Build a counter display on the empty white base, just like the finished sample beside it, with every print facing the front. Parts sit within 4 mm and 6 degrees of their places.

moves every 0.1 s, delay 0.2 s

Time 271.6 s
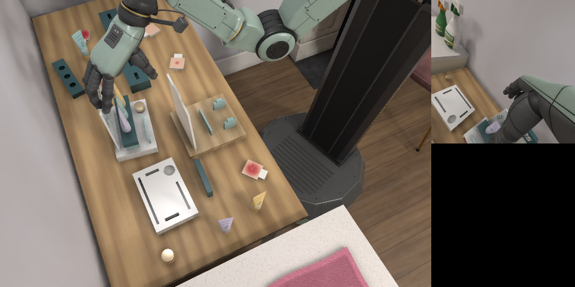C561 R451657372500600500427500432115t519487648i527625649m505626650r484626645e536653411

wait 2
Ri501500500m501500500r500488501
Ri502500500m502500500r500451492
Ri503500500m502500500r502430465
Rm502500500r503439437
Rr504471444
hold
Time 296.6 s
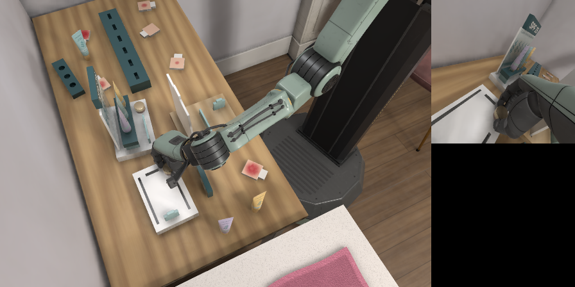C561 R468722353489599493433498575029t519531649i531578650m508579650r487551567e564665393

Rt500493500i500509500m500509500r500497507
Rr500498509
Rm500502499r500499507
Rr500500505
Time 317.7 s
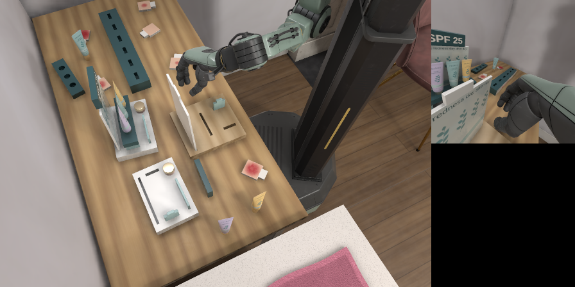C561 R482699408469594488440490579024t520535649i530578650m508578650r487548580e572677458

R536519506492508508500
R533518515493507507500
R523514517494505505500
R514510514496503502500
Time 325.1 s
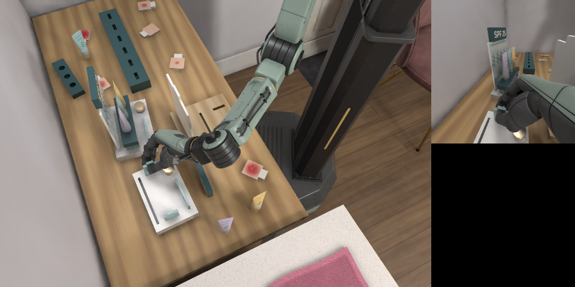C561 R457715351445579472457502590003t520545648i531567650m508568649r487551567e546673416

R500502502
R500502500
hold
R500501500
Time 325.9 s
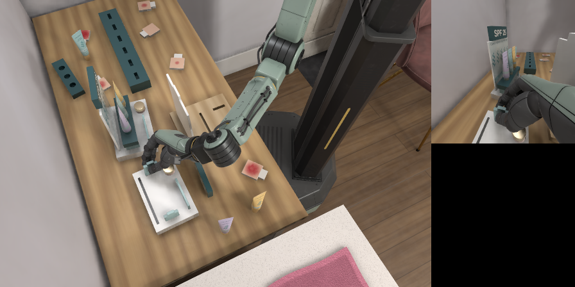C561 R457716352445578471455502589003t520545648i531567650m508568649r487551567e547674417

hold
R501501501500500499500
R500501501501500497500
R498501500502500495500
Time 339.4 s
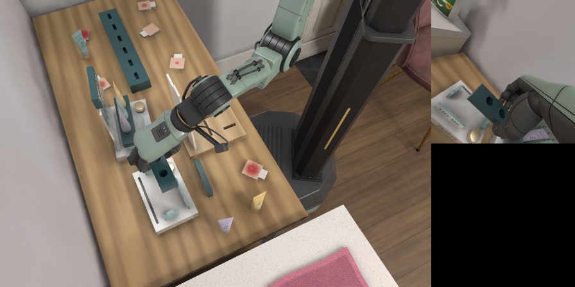C561 R464698344481597517413491452039t519525649i531583650m508584650r487552567e545674420

R499517484499501500500
R499514491
R499513497
R499507500
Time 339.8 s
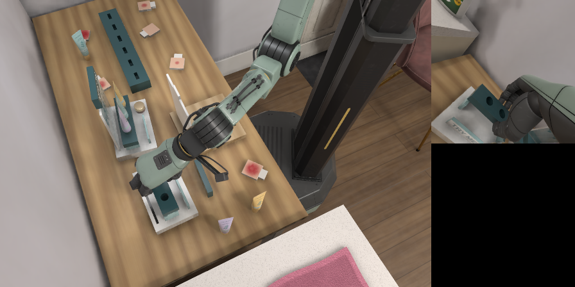C561 R464707334481597517412491453039t519525649i531583650m508584650r487552567e544672415

hold
hold
R500500500
hold
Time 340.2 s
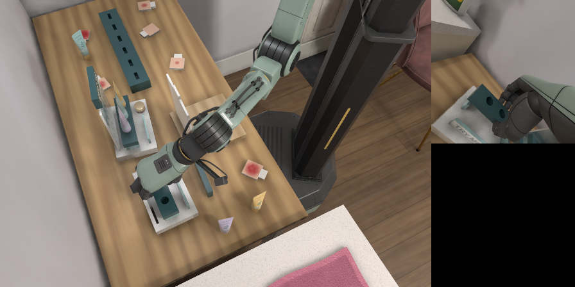C561 R464710334481597516412491453039t519525649i531583650m508584650r487552567e544672415

hold
R501500501499500500500
R501501502499499501500
R500502502
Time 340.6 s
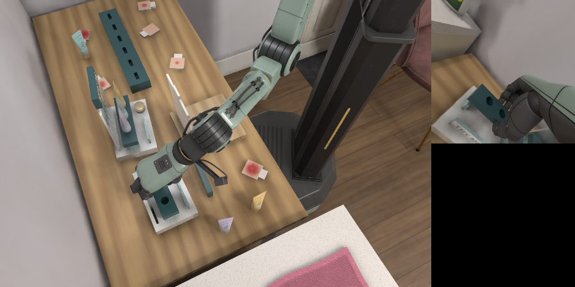C561 R464710333481597516412491453039t519525649i531583650m508584650r487552567e544672415

R499502501
R499501499
R499500498
R501500498
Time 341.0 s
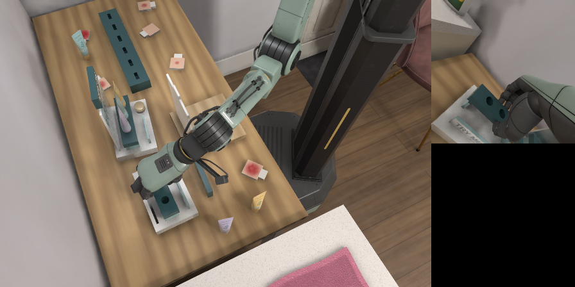C561 R464712334480597515413490453039t519525649i531583650m508584650r487552567e544673416

R502500499
R503500501
R502500502
R500500502
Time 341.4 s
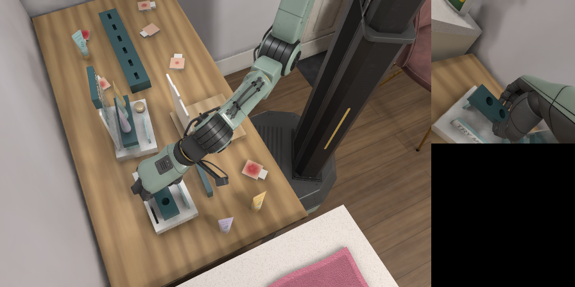C561 R464712333480597515413490453039t519525649i531583650m508584650r487552567e544673415

R498500502
R499501500
R500501499
R500500499
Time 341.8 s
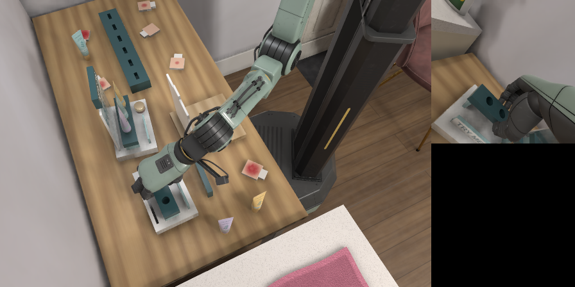C561 R464712334480597515413490453039t519525649i531583650m508584650r487552567e544673416

hold
hold
R500503500499501500500
R500505500
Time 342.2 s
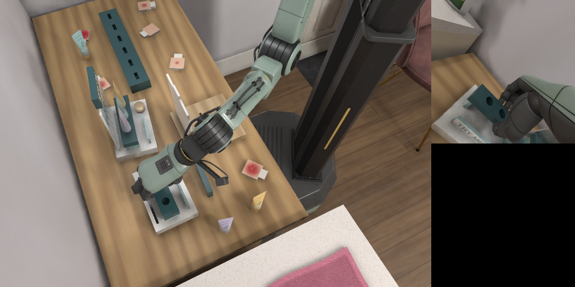C561 R464713334480597515413490453039t519525649i531583650m508584650r487552567e544673416

R500504501
hold
hold
Rt500513498i500494499m499494498
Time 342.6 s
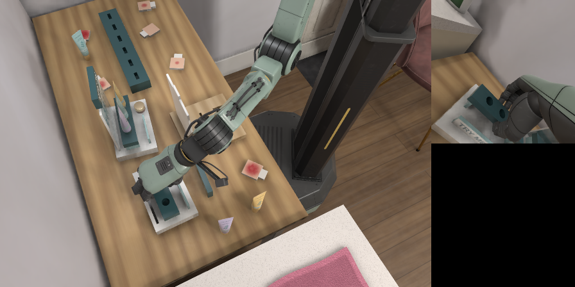C561 R464714334480597515412489453039t519525649i531583650m508584650r487552567e545673416

Rt500504499i500498499m500498499
Rt500499500i500501500m500501500
hold
Rt500499500i500501500m500501500
Ri500501500m500501500
Rt500497500i500503500m500503500
Rt500494500i500508500m500507500r500498504
Rt501495500i500507500r500497507
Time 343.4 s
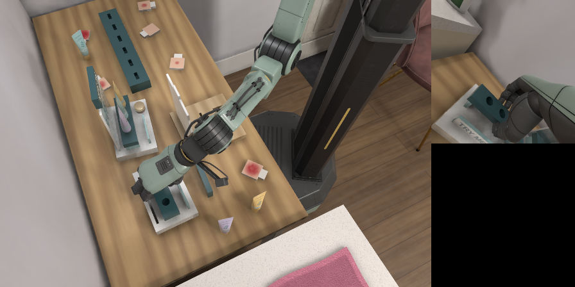C561 R464714334480597515412489453044t519523649i531586650m508586650r487552567e545673416

Rt501498500r500497509
Rt501501500r500498508
hold
Rt500501500r500500503
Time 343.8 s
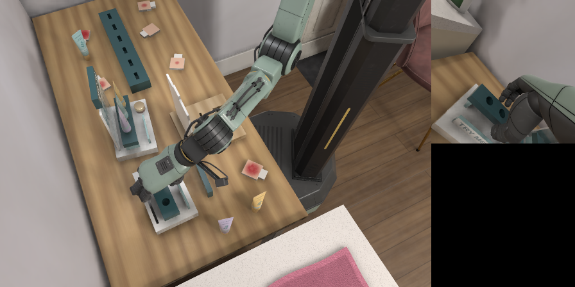C561 R464714334480597515412489453055t519518649i531593650m508592650r487549575e545673416

hold
R500498500i499499500r500500501
R500491500r500500501
R500483500500501499500
R504480498498503498500
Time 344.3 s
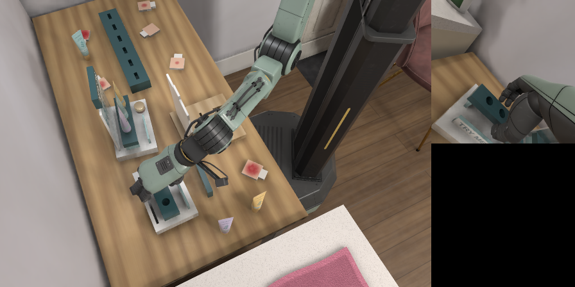C561 R464714334480597515412489453054t520520649i531593650m508593650r487548579e545673416

R509480495496505498500
R519479491492509496500
R528478486488514494500
R536477482485517493500
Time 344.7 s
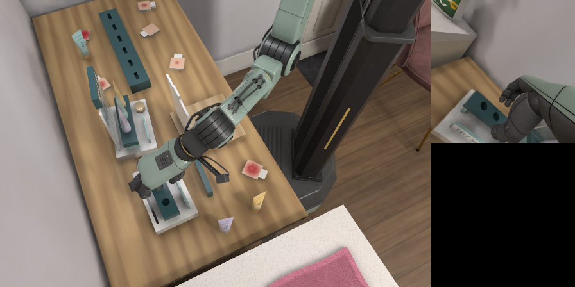C561 R466706333483598512410490458054t520520649i530592650m508593650r487548580e544672415

R541477480483519493500
R544479480481520494500
R544481479481520496500
R543485480482519498500
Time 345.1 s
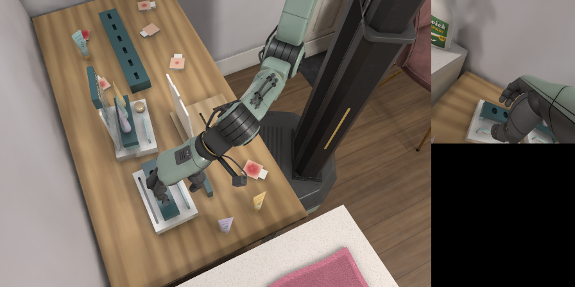C561 R482696325493599492402492483054t520520649i530592650m508593650r487548580e547672412

R542491481482518499500
R536501484484516500500
R528509487488513500500
R517516492492508500500
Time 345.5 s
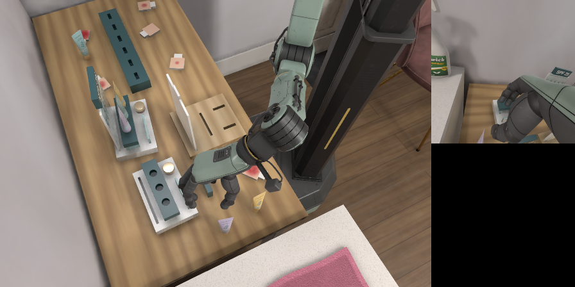C561 R501689315490594466401495515054t520520649i530592650m508593650r487548580e554672411

R508519496496504500500
R503512499
hold
R500500500
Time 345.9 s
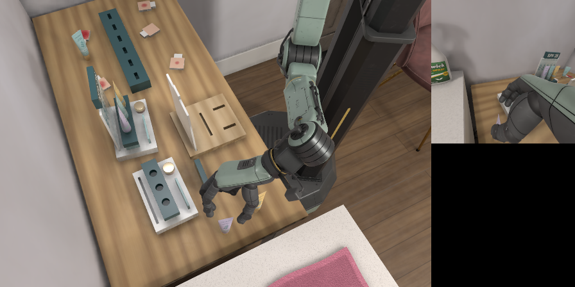C561 R509695311483588456404497529054t520520649i530592650m508593650r487548580e558673412

R500500500500500500500
hold
R500502500t500502500i500498500m500498500
R499510500t500501500i500499500m500499500
R499520500t500505499i500497499m500497499r500500499
